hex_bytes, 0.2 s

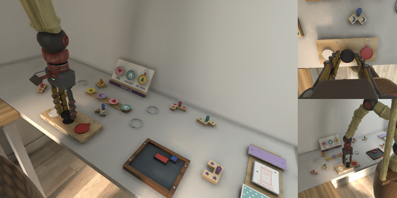R -278 443 547, 0 100 0, 85 0 -53, 53. Base. Camera 1312, 5 55 84, 100 -10 0

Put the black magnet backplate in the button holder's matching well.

7F7805818800800800A33800800800
